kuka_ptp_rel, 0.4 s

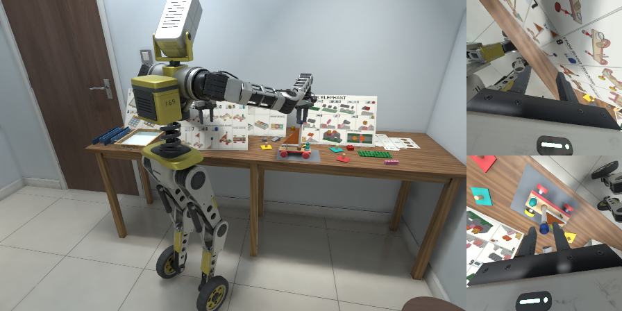R joints 69 33 -54 57 -118 99 122, 575 -311 199, 0 0 -100, -96 28 0, 32. L joints 55 41 -67 130 -111 105 155, 311 130 182, 0 0 -100, 96 -28 0, 51. Torso joints 458. Base. Camera -645 -906 643, 67 60 -44, 65 -76 -3

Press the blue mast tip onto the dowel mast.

R: PTP_REL {A1 -1.67, A2 10.33, A3 0.28, A4 20.70, A5 7.04, A6 5.76, A7 10.22}
L: PTP_REL {A1 0.08, A2 -0.01, A3 0.08, A4 0.02, A5 0.14, A6 0.08, A7 0.03}
